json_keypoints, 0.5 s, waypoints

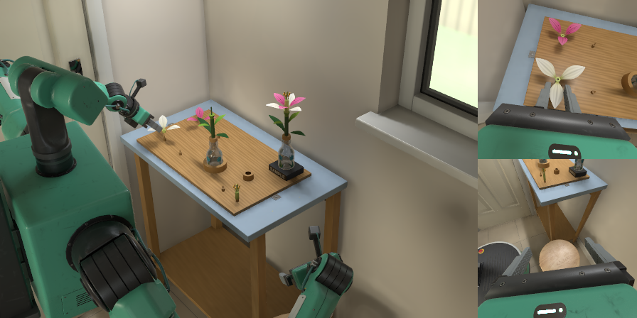R 545 -173 93, 22 75 -62, 97 -16 16, 110. L 527 680 70, 63 9 -77, 14 -99 0, 27. Base. Camera -153 -1129 1209, 40 73 -56, 86 -50 -3
{"right": {"points": [518.6, -263.6, 167.2, 482.2, -162.7, 82.8, 608.8, -183.3, 103.6]}, "left": {"points": [451.1, 669.3, 162.4, 530.3, 656.7, 70.1, 523.7, 703.4, 70.1]}, "base": [0.0, 0.0, 0.000]}

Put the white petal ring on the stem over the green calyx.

{"right": {"points": [518.6, -263.7, 167.0, 482.1, -162.8, 82.7, 608.8, -183.4, 103.5]}, "left": {"points": [459.9, 629.1, 282.6, 534.4, 600.2, 190.3, 538.2, 644.7, 190.3]}, "base": [-0.1, 0.0, 0.000]}
